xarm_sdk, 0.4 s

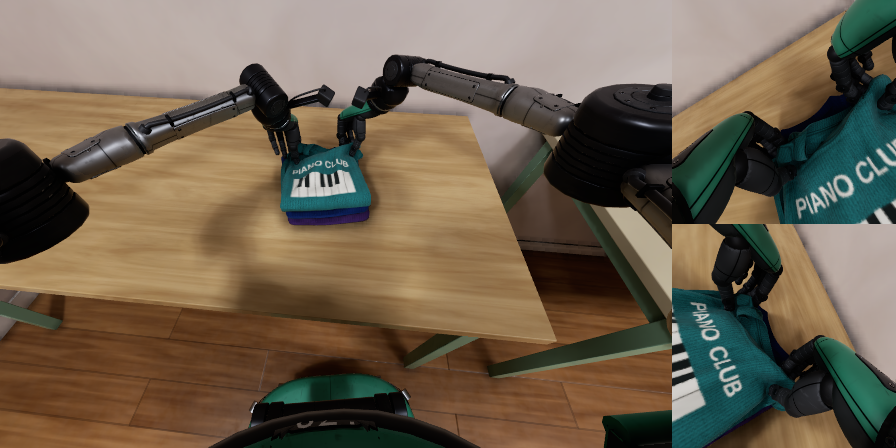R 671 -84 64, -13 1 -99, 74 66 -9, 10, tips 21 38 124, 21 63 127, 4 63 125, -13 63 123, -30 66 111. L 652 56 63, -9 -8 -99, -99 -5 9, 10, tips 15 -35 124, 23 -59 127, 4 -61 126, -14 -64 125, -31 -63 112. Base. Camera 142 -5 466, 59 -5 -81, -7 -100 1
right.set_servo_cartesian([670.5, -83.9, 64.0, -175.0, -5.4, 131.2])
right.set_gripper_position(88)
right.move_thumb(21.2, 38.5, 123.6)
right.move_index(20.6, 63.4, 126.7)
right.move_middle(3.8, 63.3, 124.6)
right.move_ring(-13.3, 62.9, 122.8)
right.move_little(-30.2, 65.6, 111.5)
left.set_servo_cartesian([652.1, 56.4, 62.8, 174.7, -4.2, -87.0])
left.set_gripper_position(90)
left.move_thumb(15.3, -35.2, 124.0)
left.move_index(23.4, -59.4, 127.2)
left.move_middle(3.6, -61.5, 126.5)
left.move_ring(-13.9, -64.3, 124.6)
left.move_little(-30.8, -63.0, 111.8)
base.move(0.0, 0.0, 0.0)

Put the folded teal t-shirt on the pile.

right.set_servo_cartesian([675.2, -80.4, 61.2, -174.9, -5.4, 131.2])
right.set_gripper_position(579)
right.move_thumb(14.4, 6.1, 124.2)
right.move_index(20.7, 84.7, 125.3)
right.move_middle(3.8, 85.5, 125.1)
right.move_ring(-12.4, 84.3, 121.3)
right.move_little(-27.9, 86.9, 109.4)
left.set_servo_cartesian([658.2, 57.1, 60.2, 175.1, -4.3, -87.0])
left.set_gripper_position(622)
left.move_thumb(15.2, 1.3, 121.8)
left.move_index(21.2, -84.4, 125.1)
left.move_middle(4.1, -84.4, 125.2)
left.move_ring(-12.4, -84.0, 121.1)
left.move_little(-27.4, -86.6, 109.0)
base.move(0.1, 0.3, 0.0)
